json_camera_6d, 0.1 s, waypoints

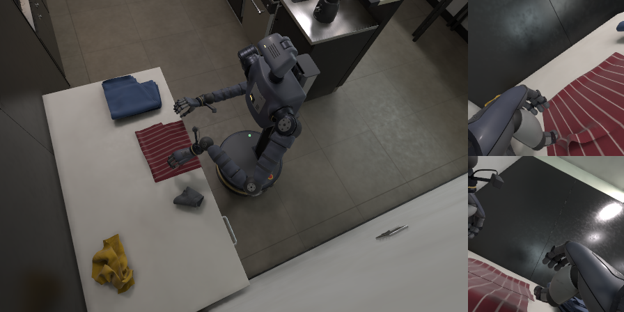R -318 -247 1622, -76 65 0, -23 -27 -94, 44, tips 15 17 124, 21 77 125, 4 76 125, -13 77 122, -28 79 109. L -313 24 1492, -42 42 80, 83 -18 53, 45, tips 14 -17 124, 21 -77 125, 4 -77 125, -13 -77 121, -27 -79 110. Base. Camera 2252, 11 -41 -90
{"right": {"position": [-0.318, -0.247, 1.622], "rotation": [0.612, 0.708, -0.353, -0.230, -0.267, -0.936], "gripper": 0.044, "thumb": [0.015, 0.017, 0.124], "index": [0.021, 0.077, 0.125], "middle": [0.004, 0.076, 0.125], "ring": [-0.013, 0.077, 0.122], "little": [-0.028, 0.079, 0.109]}, "left": {"position": [-0.313, 0.024, 1.492], "rotation": [-0.362, -0.892, 0.272, 0.831, -0.176, 0.527], "gripper": 0.045, "thumb": [0.014, -0.017, 0.124], "index": [0.021, -0.077, 0.125], "middle": [0.004, -0.077, 0.125], "ring": [-0.013, -0.077, 0.121], "little": [-0.027, -0.079, 0.110]}, "base": [0.000, 0.000, 0.000]}

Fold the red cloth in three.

{"right": {"position": [-0.319, -0.247, 1.621], "rotation": [0.611, 0.708, -0.355, -0.237, -0.263, -0.935], "gripper": 0.045, "thumb": [0.015, 0.019, 0.124], "index": [0.021, 0.076, 0.125], "middle": [0.004, 0.076, 0.125], "ring": [-0.013, 0.077, 0.122], "little": [-0.028, 0.079, 0.109]}, "left": {"position": [-0.311, 0.023, 1.493], "rotation": [-0.362, -0.892, 0.272, 0.831, -0.176, 0.527], "gripper": 0.045, "thumb": [0.015, -0.017, 0.124], "index": [0.021, -0.076, 0.125], "middle": [0.004, -0.076, 0.125], "ring": [-0.013, -0.077, 0.121], "little": [-0.027, -0.079, 0.109]}, "base": [0.000, 0.000, 0.001]}
